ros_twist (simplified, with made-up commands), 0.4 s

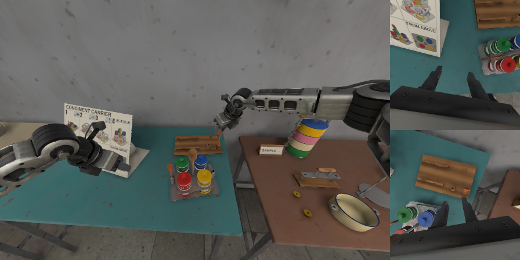R 587 -250 184, 39 12 -91, 30 -95 0, 32. L 465 173 188, 38 -19 -90, -47 -88 -2, 60. Base. Camera 125 -20 557, 78 -18 -60, -23 -97 0

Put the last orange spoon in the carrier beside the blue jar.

right_twist: {linear: {x: 0.018, y: -0.082, z: -0.064}, angular: {x: 0.01, y: -0.06, z: 0.10}}
right_gripper: {position: 0.032}
left_twist: {linear: {x: 0.000, y: 0.000, z: 0.000}, angular: {x: 0.00, y: 0.00, z: 0.00}}
left_gripper: {position: 0.060}
cmd_vel: {linear: {x: 0.000, y: 0.000}, angular: {z: 0.000}}
